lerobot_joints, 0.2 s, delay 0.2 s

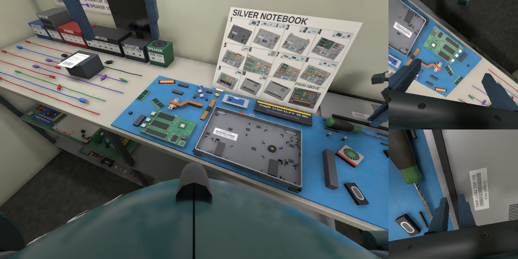R joints 90 65 -103 45 -82 83 -87, 465 -622 36, -4 0 -100, 92 -39 -3, 17. L joints 140 30 -112 93 -48 94 -124, 413 128 332, 0 0 -100, -1 100 0, 107. Torso joints 369. Base. Head 0 52. Camera 105 0 441, 62 0 -78, 0 -100 0
{"right_j1.pos": 89.7, "right_j2.pos": 64.5, "right_j3.pos": -102.8, "right_j4.pos": 45.1, "right_j5.pos": -81.7, "right_j6.pos": 82.6, "right_j7.pos": -87.0, "right_grip.pos": 16, "left_j1.pos": 140.2, "left_j2.pos": 29.7, "left_j3.pos": -112.5, "left_j4.pos": 92.8, "left_j5.pos": -47.6, "left_j6.pos": 94.3, "left_j7.pos": -123.5, "left_grip.pos": 97, "t1.pos": 369.4, "forward.pos": 0.0, "left.pos": 0.0, "turn_left.pos": 0.0, "pan.pos": -0.1, "tilt.pos": 51.5}

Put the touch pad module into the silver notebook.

{"right_j1.pos": 97.4, "right_j2.pos": 72.5, "right_j3.pos": -102.4, "right_j4.pos": 67.2, "right_j5.pos": -86.2, "right_j6.pos": 87.4, "right_j7.pos": -72.6, "right_grip.pos": 16, "left_j1.pos": 130.8, "left_j2.pos": 28.5, "left_j3.pos": -118.5, "left_j4.pos": 90.4, "left_j5.pos": -54.7, "left_j6.pos": 85.0, "left_j7.pos": -125.8, "left_grip.pos": 97, "t1.pos": 369.4, "forward.pos": -0.1, "left.pos": 0.0, "turn_left.pos": 0.0, "pan.pos": -0.1, "tilt.pos": 51.5}
